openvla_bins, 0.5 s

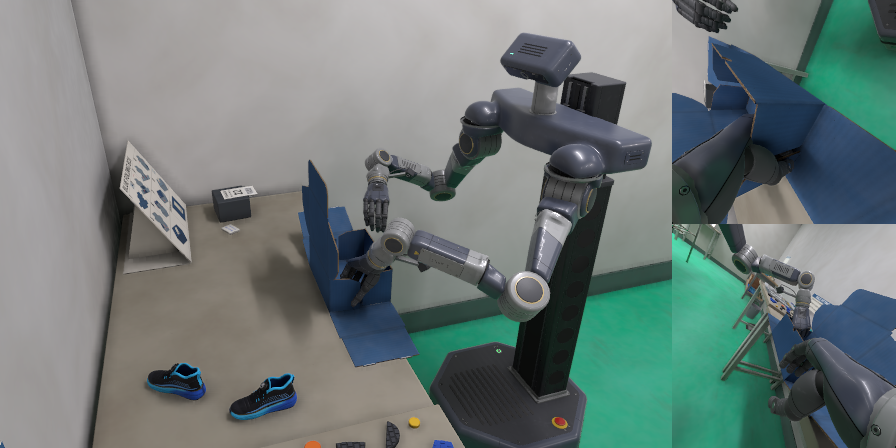R 139 10 1662, -1 100 5, -9 5 -100, 46, tips 15 16 124, 21 77 125, 4 77 125, -12 79 122, -27 81 109. L 46 193 1389, -45 88 13, 14 21 -97, 0, tips 15 -37 124, 20 -51 126, 5 -49 123, -13 -47 122, -27 -49 109. Base. Camera 816, -2 -89 -46

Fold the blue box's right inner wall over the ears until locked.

83 78 184 96 129 132 123 128 128 128 128 128 128 128 128 128 128 128 128 128 128 128 128 128 128 128 128 128 0 128 128 128 128 128 128 128 128 128 128 128 128 128 128 128 128 128 128
